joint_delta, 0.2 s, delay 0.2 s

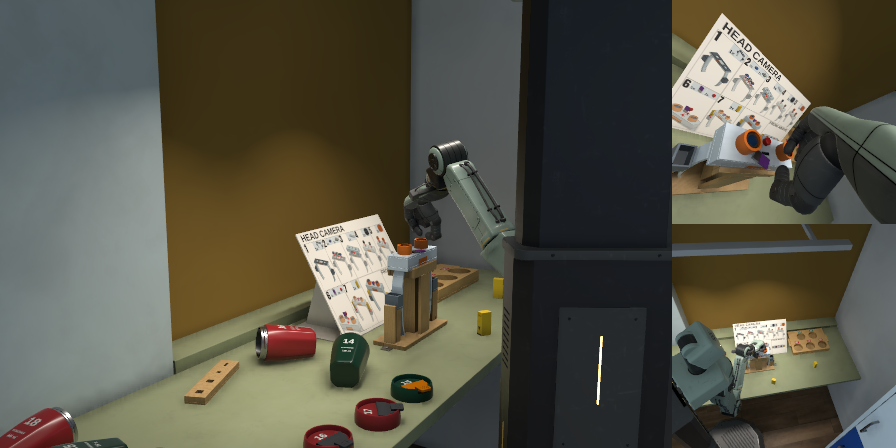R joints -36 -1 136 -18 -92 -7, 477 208 1037, 25 -19 -95, 86 50 12, 11, tips 22 35 128, 23 78 130, 8 52 89, -13 48 79. Torso joints 720. Base. Camera -1144 350 1327, 99 5 -16, 5 -100 -1

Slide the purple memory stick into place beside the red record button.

R517529527530448486501t500500500i500499500m500500499r500500500 B500500500
